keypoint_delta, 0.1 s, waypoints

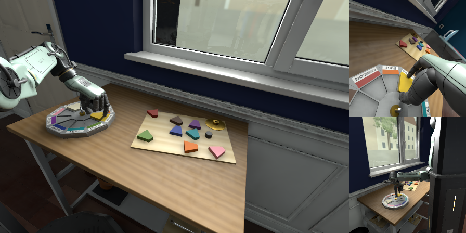R -305 391 591, 0 100 0, 100 0 -8, 34, tips 19 20 149, 19 91 150, 8 54 76, -14 52 67. Camera 440, 5 54 84, 100 -10 0

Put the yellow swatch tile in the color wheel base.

R501478500489500501510500498t500492500i500509500m500498508r500497507
